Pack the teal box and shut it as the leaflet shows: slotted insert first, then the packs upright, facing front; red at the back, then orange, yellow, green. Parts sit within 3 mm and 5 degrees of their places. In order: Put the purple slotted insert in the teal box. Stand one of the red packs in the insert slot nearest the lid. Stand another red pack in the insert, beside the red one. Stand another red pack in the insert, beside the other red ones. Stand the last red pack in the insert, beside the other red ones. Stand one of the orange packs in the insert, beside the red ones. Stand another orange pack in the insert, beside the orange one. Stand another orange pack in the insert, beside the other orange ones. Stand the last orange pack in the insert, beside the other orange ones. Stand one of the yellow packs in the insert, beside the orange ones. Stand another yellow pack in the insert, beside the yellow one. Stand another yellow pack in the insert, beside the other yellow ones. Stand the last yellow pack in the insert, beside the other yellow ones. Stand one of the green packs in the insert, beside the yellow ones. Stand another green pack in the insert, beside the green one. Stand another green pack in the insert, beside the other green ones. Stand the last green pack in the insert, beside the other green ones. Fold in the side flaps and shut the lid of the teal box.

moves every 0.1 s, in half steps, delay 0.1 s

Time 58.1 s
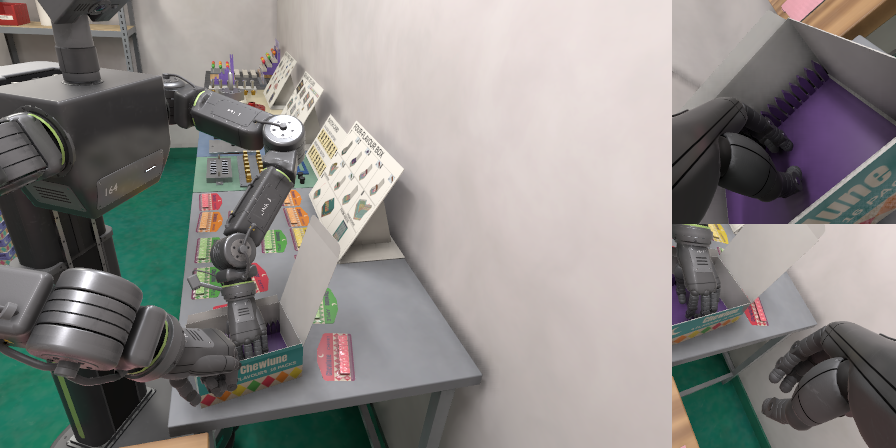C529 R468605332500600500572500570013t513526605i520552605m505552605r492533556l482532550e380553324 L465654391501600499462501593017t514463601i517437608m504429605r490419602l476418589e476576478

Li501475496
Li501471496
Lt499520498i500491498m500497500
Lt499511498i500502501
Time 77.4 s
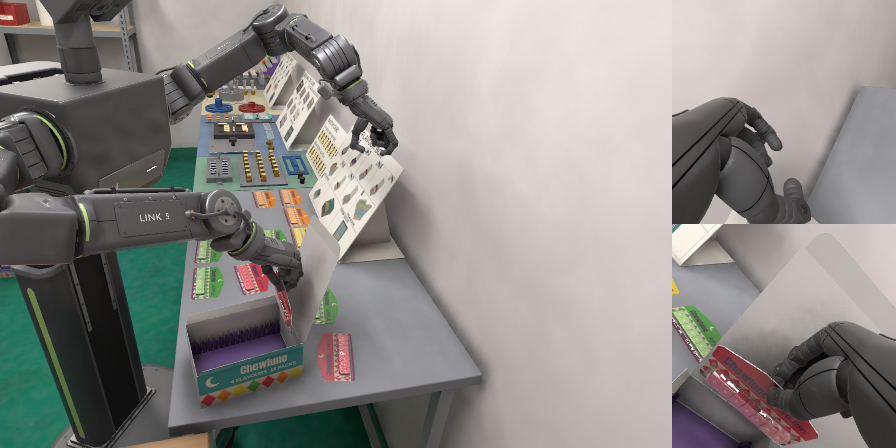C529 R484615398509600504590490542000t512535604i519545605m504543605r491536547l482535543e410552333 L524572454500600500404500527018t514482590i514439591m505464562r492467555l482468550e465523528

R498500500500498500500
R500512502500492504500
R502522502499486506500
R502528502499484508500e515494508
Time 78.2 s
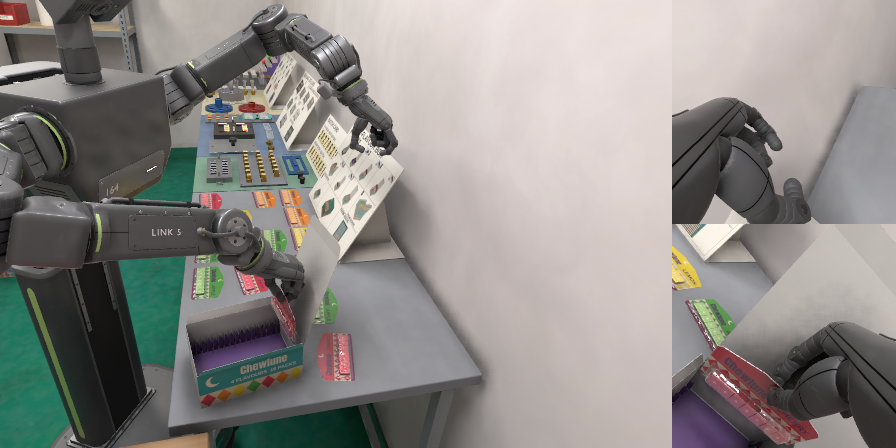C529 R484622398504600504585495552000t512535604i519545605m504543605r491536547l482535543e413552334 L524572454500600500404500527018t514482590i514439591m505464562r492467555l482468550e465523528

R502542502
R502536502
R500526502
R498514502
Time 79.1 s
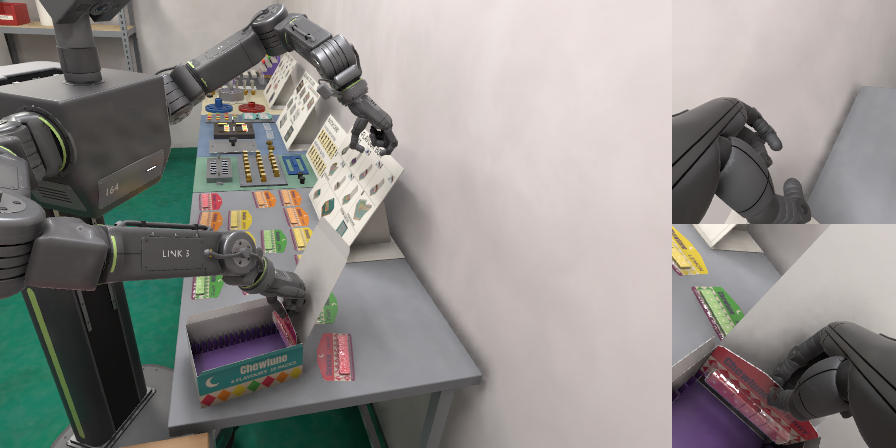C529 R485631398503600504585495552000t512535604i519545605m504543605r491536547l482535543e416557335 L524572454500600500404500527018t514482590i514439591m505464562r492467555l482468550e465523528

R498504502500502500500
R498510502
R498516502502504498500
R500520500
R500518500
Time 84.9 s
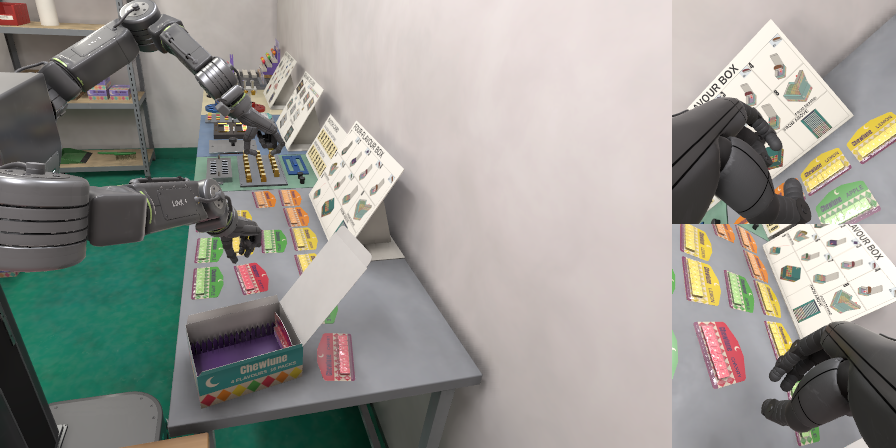C529 R458622429501600506551494586015t513525604i520553605m505553605r491534555l482533550e428552339 L461595486500600500404500473018t514482590i514439591m505464562r492467555l482468550e388528530

L471624432498490500500e568550453
L473624437498490500500e568560451
L473626437500490500500e568570447
L473626441500490500500e565580441
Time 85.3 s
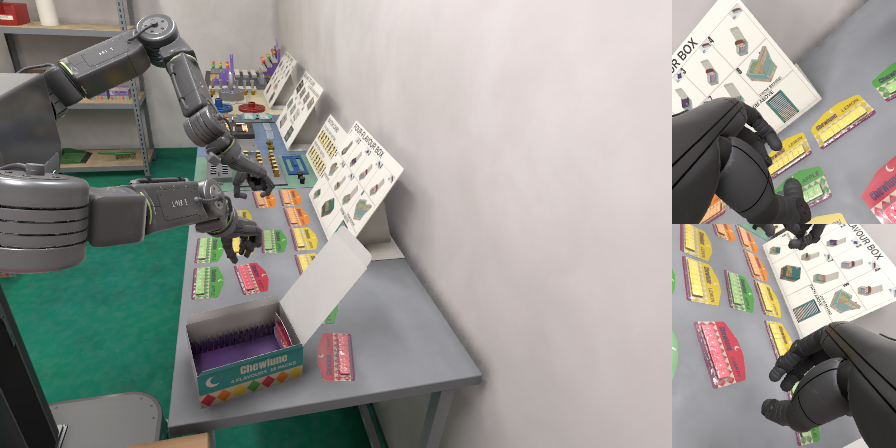C529 R458622429501600506551494586015t513525604i520553605m505553605r491534555l482533550e428553339 L457615476500600500405500468018t514482590i514439591m505464562r492467555l482468550e397535524

L476624447500492498500e554584448
L479616455498494498500e544586451
L485592470
L490566485
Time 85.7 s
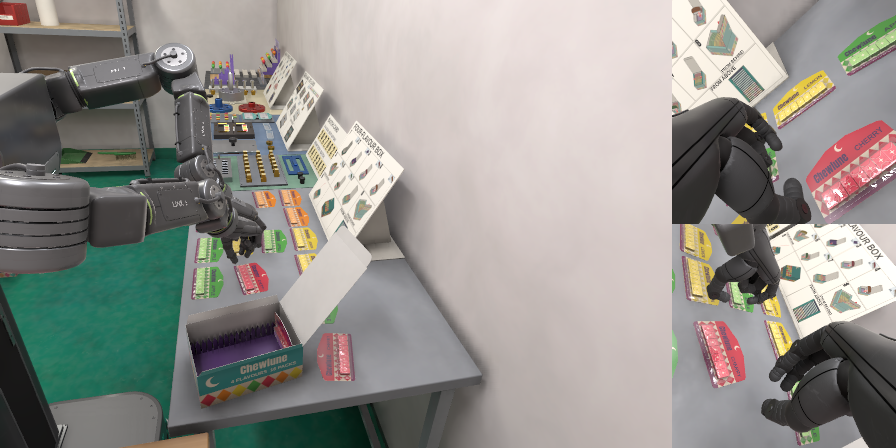C529 R458622429501600507551494586015t513525604i520553605m505553605r491534555l482533550e428552339 L454638466500600500407500463018t514482590i514439591m505464562r492467555l482468550e408549514

L494534495
L496514500500500500500
hold
hold
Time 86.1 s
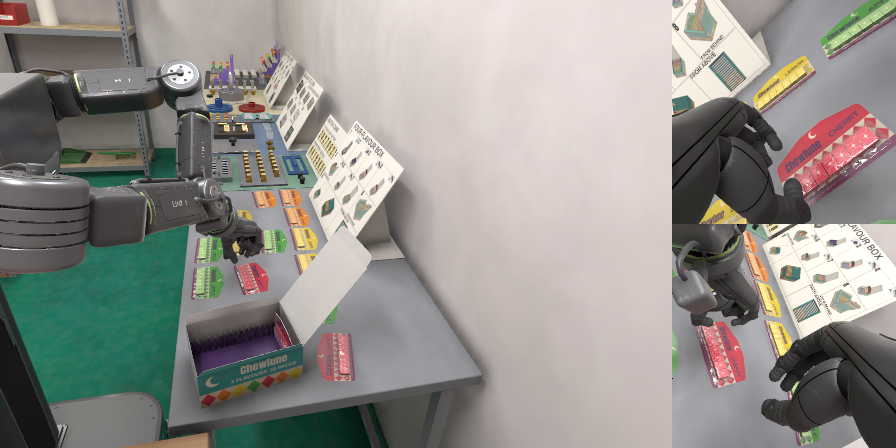C529 R458622429501600507551494586015t513525604i520553605m505553605r491534555l482533550e428552339 L452647463500600500407500462018t514482590i514439591m505464562r492467555l482468550e410556511

hold
hold
hold
L500498504
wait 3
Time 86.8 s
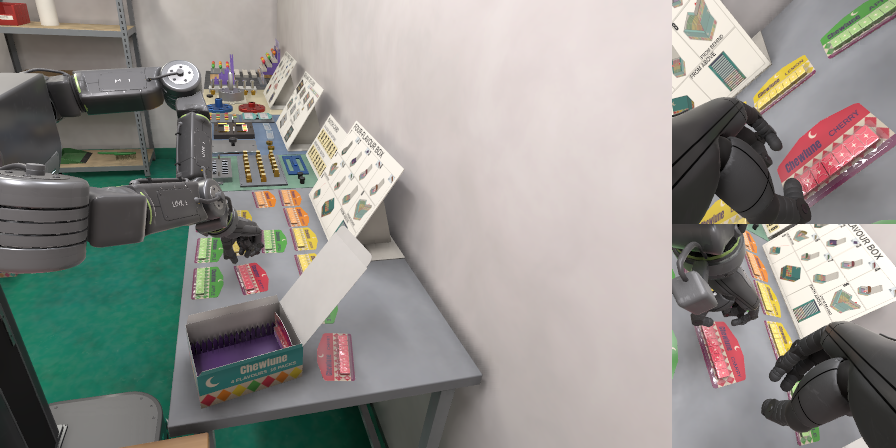C529 R458622429501600507551494586015t513525604i520553605m505553605r491534555l482533550e428552339 L453647464500600500407500462018t514482590i514439591m505464562r492467555l482468550e410556511

L498510500e500516504
L500522500500498500500e499538508
L500534502
L498538504
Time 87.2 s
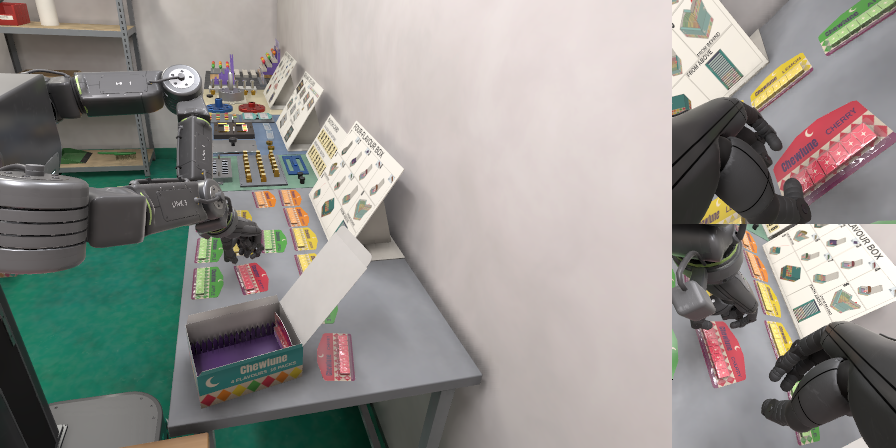C529 R458622429501600507551494586015t513525604i520553605m505553605r491534555l482533550e428553339 L453649464500600500408500462018t514482590i514439591m505464562r492467555l482468550e410559512

L498538502
L498534500
L498528500
L498522502t500497500i500502500
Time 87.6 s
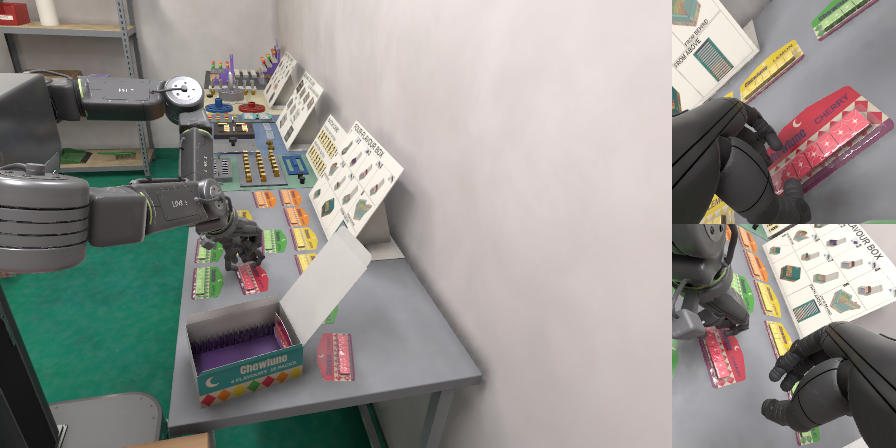C529 R458622429501600507551494586015t513525604i520553605m505553605r491534555l482533550e428552339 L453656464499600500408499462018t514482590i514439591m505464562r492467555l482467550e410565511

L498516502t501495500i501505500
L498510502e498518502
Lt500497500i500504500
Lt499503500i500504501
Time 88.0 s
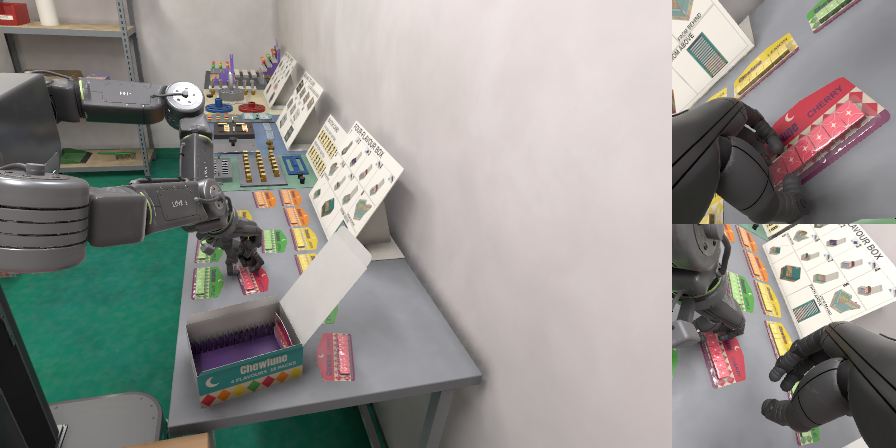C529 R458621429501600507551494586015t513525604i520553605m505553605r491534555l482533550e428552339 L453659464500600500408500462011t514478590i515444591m505464562r492467555l482468550e410569511

Li500504501
Li501504501
Li500504500
L496502500i500504500
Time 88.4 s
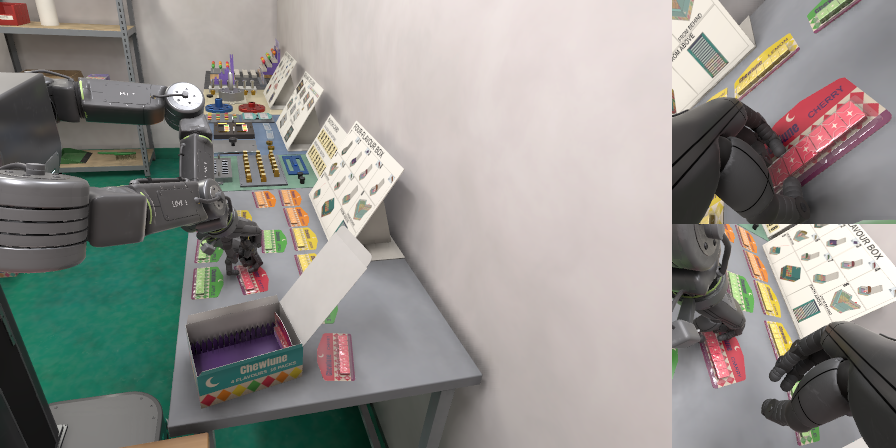C529 R458622429501600507551494586015t513525604i520553605m505553605r491534555l482533550e428552339 L453659464500600500408500462012t514481590i515448591m505464562r492467555l482468550e410569511

Lt501499500i500501500
Lt501495499i501502499m500500499r500499499l500500499
Lt501492498i501505497m500500497r500500498l500500498
R498496502 L498498502t500492498i501507497r500500497l501500498
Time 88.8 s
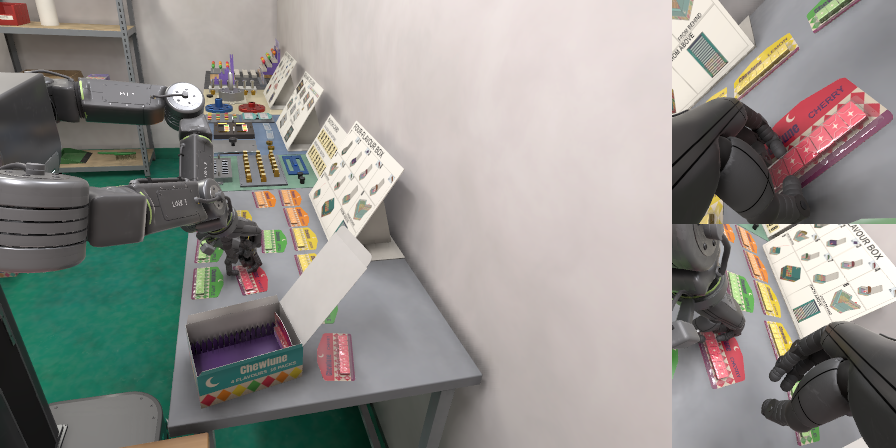C529 R458622429501600507551494586015t513525604i520553605m505553605r491534555l482533550e428552339 L453659464500600500408500462010t514479590i516450591m505464562r492466555l482467550e410569511

R493488511 L498482502t500494498m500500497l501500498
R489478527500502500500 L498464502500502498500i501508496m500500497r500500498l501500498
R478458550500512500500 L496444502503514490500i502509495r500500498l500500498
R470440569500524498500t500501500i500499500m500499500 L494432503506528481500m500500497r500500498l500500498e492454521
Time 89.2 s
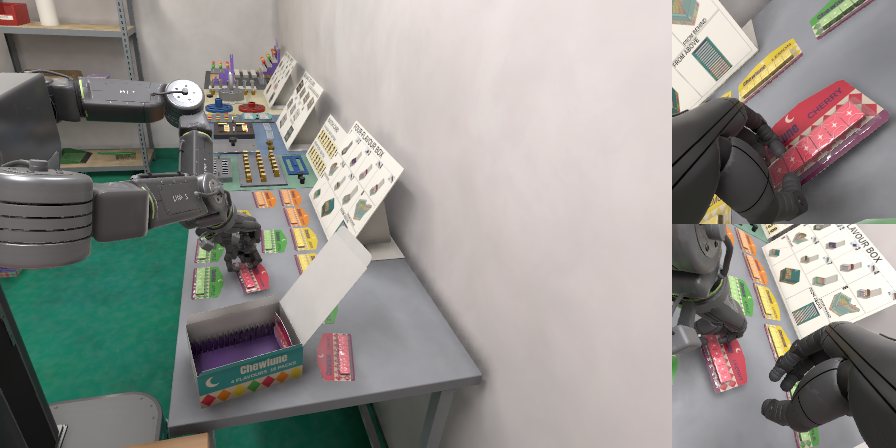C529 R458619432501600507552494585015t513525604i520553605m505553605r491534555l482533550e428552340 L453655464501600500407501462008t514477591i515449592m506464557r492466552l483467547e410567512

R462428584498536498500t500505499i499498500m500498499l500500499 L491432505509542471500e487452529
R462424590498546498500t500501500i500499500m500499500 L489438509508550463500t500496497m500500497r500500498l500500498e474472549
R462422590498552498500 L487446513507554458500e455510579
R462424590500554498500l501500500 L486452517503554456500
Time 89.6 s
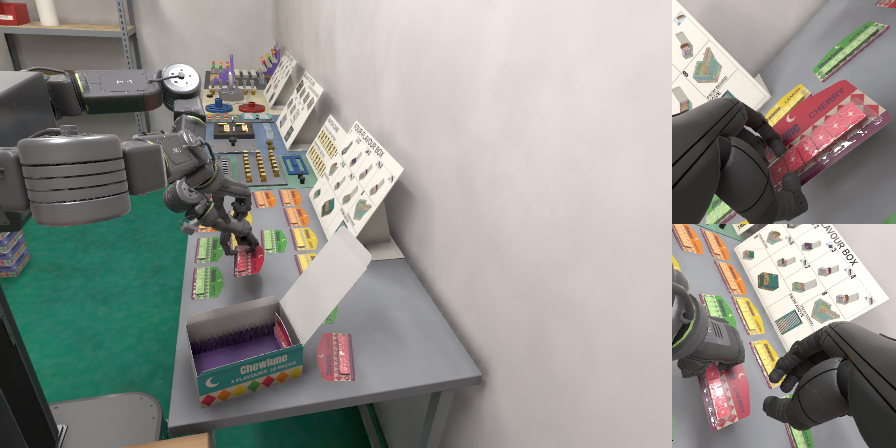C529 R452607446503600505570495571012t513528604i520552605m505552605r491534555l482533550e433546351 L452643465520598503403520488008t514477591i516449592m506464554r492467549l482467545e407559518

R464424588500550496500e508440624 L485452522497552451500i501508495m500499499r500499499l500499499e411564613
R465430581500542498500e490420624 L483452528494548447500e395572613
R470444565498530498500e477418600 L478454536491540441500e382580603
R477460544498518498500e472432569 L475456539487530436500e386572580
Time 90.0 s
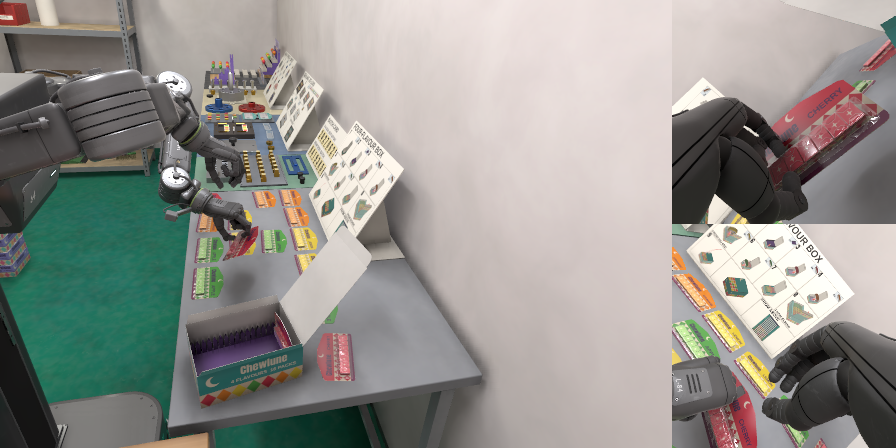C529 R446594462505600504588494548013t513527604i520552605m505552605r491534555l482533550e435535373 L451634468547588492414548517008t515476591i515448591m506463553r492466548l482466544e393568537

R488476521e482462536 L475458539485512434500r499499499l500499499
Re492484513 L475460539483496434500
R500496498 L476460532485480436500e451570509
L475460525487468440500e461586492
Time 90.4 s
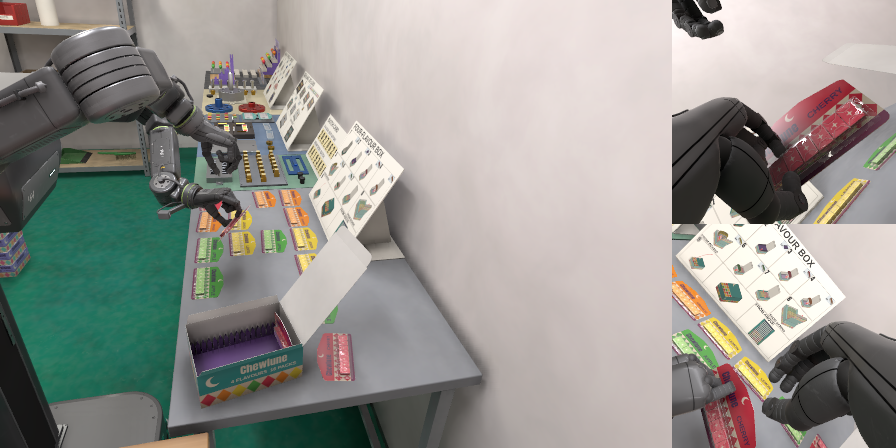C529 R444590466506600502590493543013t513527604i520552605m505552605r491534555l482533550e431526382 L448625476577562482441579517008t515476591i515449591m506463553r491465547l482465543e376579548

L476462517490456445500e468604476
L477462507494450447500e457630457
L479462494499446452500e438658429
L480464482503442454500e427670399
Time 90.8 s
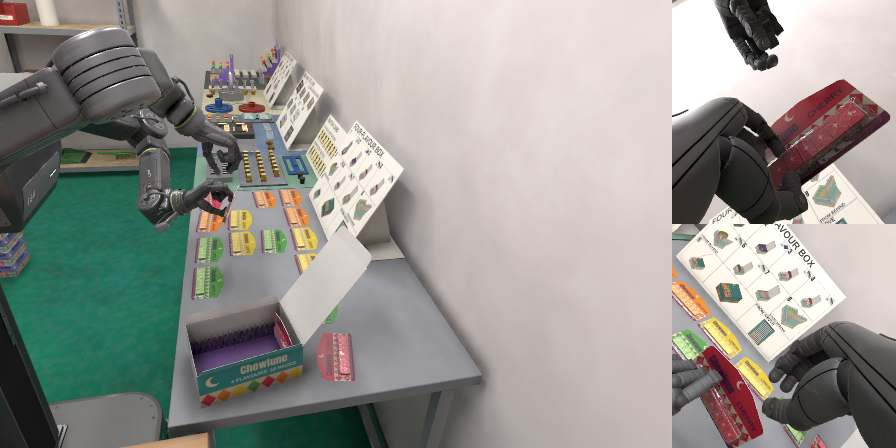C529 R444590466506600503590493543013t513527604i520552605m505552605r491534555l482533550e431526382 L444617478595532502468595501008t515476591i515449591m506463553r491465547l482465543e369596545

L483470472507440458500e432662372
L486478464508442463500e448636355
L490488465507454473500e466598369
L493494469506466481500e479562399
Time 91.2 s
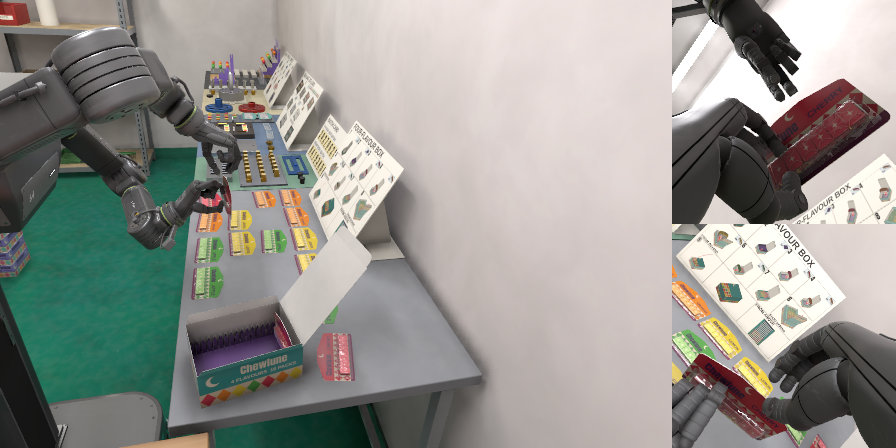C529 R444590466506600503590493543013t513527604i520552605m505552605r491534555l482533550e431526382 L442610474593507535493600498008t515476591i515449591m506463553r491465547l482465543e358624525

L496498481e491532441
R498500500
L498500498500498498500
hold
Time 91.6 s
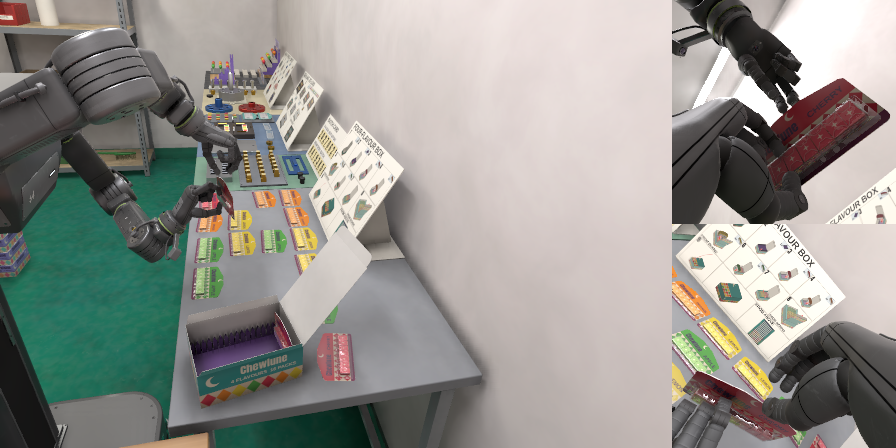C529 R444590466506600503590493543013t513527604i520552605m505552605r491534555l482533550e431526382 L441610472589501546499600500008t515476591i515449591m506463553r491465547l482465543e355632512

Lt498496497r500499499
R498500498 L498498498
R496510500500494496500
R494520501501488494500
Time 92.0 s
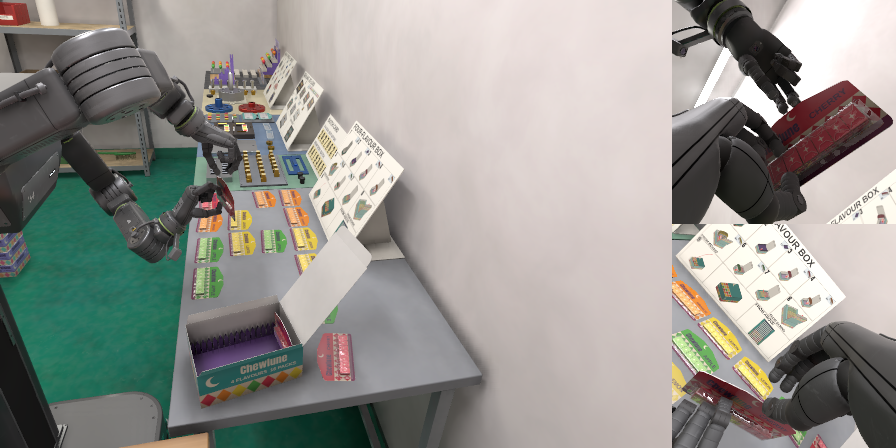C529 R444590466507600503590493544013t513527604i520552605m505552605r491534555l482533550e431527382 L441610471589500546500600500008t513476590i515448591m506463553r491464547l482465543e355632511

R494528501501488494500
R496528500500492496500
R498524500
R498516500t500503500i500498500m500497500
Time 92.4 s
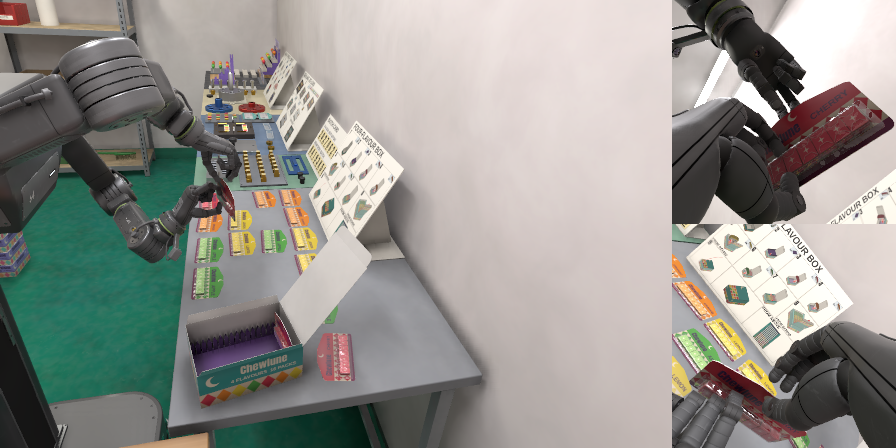C529 R443595466509600503587490549013t513527604i520552605m505552605r491534555l482533550e433529382 L441610471589500546500600500008t513476590i515448591m506463553r491464547l482465543e355632511

R498510500t500505500i500496500m500495500
R498506498t500505500i500495500m500495500
R498504498t500505500i500495500m500495500
Rt500505500i500495500m500495500
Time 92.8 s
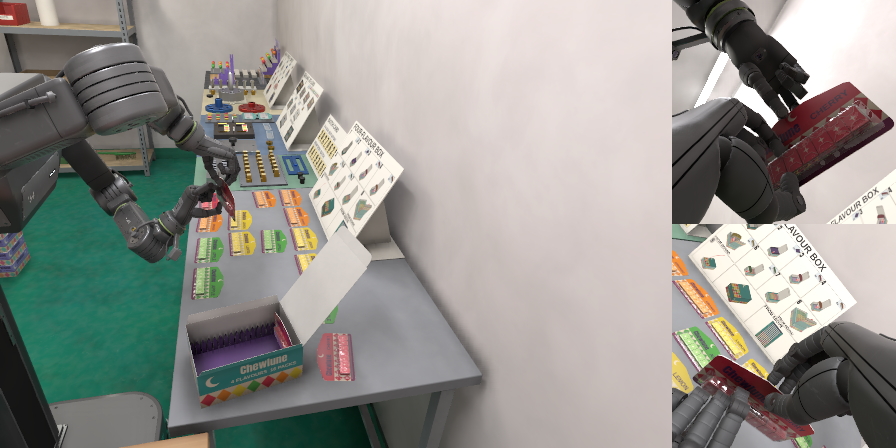C529 R444597466510599503587490549004t513531605i520548605m505547605r491534555l482533550e433530383 L441610471589500546500600500008t513476590i515448591m506463553r491464547l482465543e355632511

Rt500505500i500495500m500495500
Rt500502499i499499499m500499499 Lt500497498i501507497
R498498496t501508496i498497498m500497497r500500499l500500499 L498498496t500499499i500502499
R499498494t501513494i498495497m499495496r500500497l500500498 L499498494t500501500i500499500e493506487
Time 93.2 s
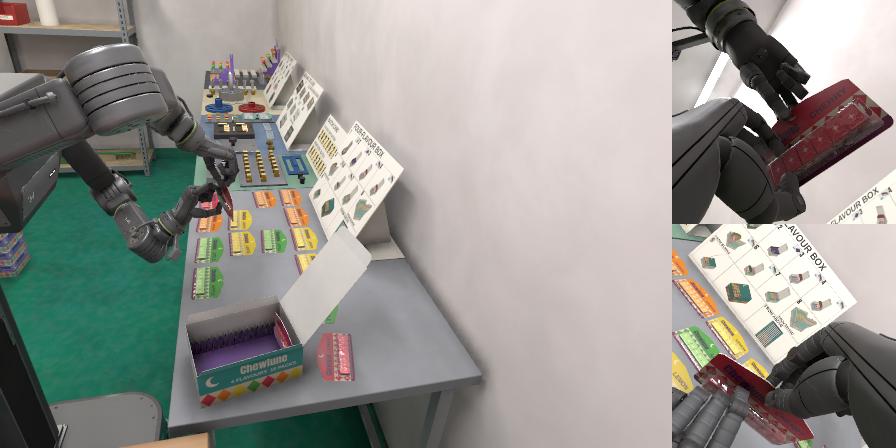C529 R444597466509599503587490549000t513534604i520545605m505545605r491534555l482533550e433531382 L441610471589500546500600500008t513476590i515448591m506463553r491464547l482465543e355632511

Rt501514494i499494497m499494496 L493498491t500502500i500499500e486510482
Rt501512495m499494497l501500498 L483500488t500502500i500498500e476512481
Ri499494498r500500498l501500498 L462502484t500503500i500498500e456516477
Rr500500498 L443506484t499505500i499494500m500500501r500501501l500500501e433518472
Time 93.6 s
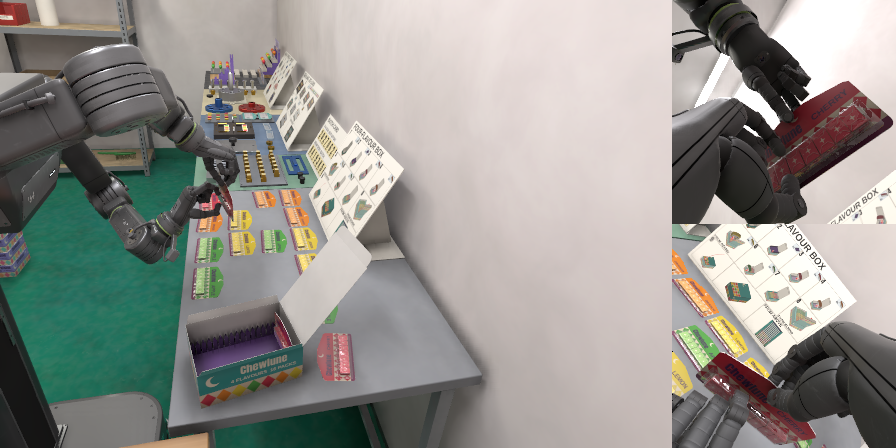C529 R444597466509599503587490549000t513535604i520545605m505545604r491534552l483533547e433530382 L439610469589500546500600500012t513479590i515445591m506463553r491464547l482465543e351634508

Rr500500498l500500498 L433516506t500503500i499494500m500501505l501502502e413512486
R498500496 L433526539500498500500t501502500m500501506r500501505l500501504e401502501
R504504484r500500498l500500498 L446532572497486510500m500501506r500501504l500501503e394500492
R514508467e499500470 L462532590492470519500t501500500m500500505e396502462
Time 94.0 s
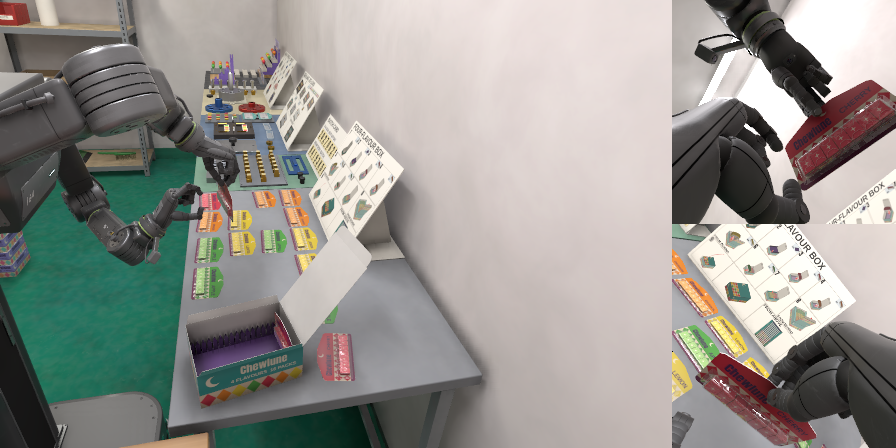C529 R444597465509599504587490549000t513535604i520545605m504545604r492533550l482533545e433530382 L429613473589501546499600499018t513482590i514440591m506464558r492466550l482467546e338636506

R527512439e499504439 L479530594485458526500r500500504l500500503e414508426
R540518410500502500500r500501499l500501499e498512413 L490530591480450530500r500500504e444510411
R551524389e494522391 L496530588476448532500e476510413
R556528380500504500500e485528382 L498530586470448533500l501500501e499510419
